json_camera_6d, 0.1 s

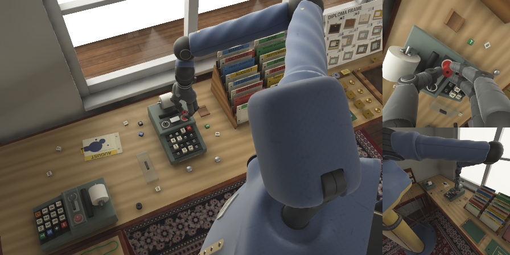R -33 -75 1495, -3 54 84, 81 50 -29, 13, tips 0 -18 176, 15 17 178, -15 17 178. Base. Camera 1357, 3 -54 -84
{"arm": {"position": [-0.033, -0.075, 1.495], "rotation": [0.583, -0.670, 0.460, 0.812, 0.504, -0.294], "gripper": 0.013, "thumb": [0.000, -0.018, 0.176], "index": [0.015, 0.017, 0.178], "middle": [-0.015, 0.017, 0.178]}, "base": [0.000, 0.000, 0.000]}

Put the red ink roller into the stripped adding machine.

{"arm": {"position": [-0.034, -0.073, 1.499], "rotation": [0.583, -0.674, 0.454, 0.812, 0.501, -0.300], "gripper": 0.000, "thumb": [0.000, -0.013, 0.174], "index": [0.015, 0.012, 0.177], "middle": [-0.015, 0.013, 0.177]}, "base": [0.000, 0.000, 0.000]}
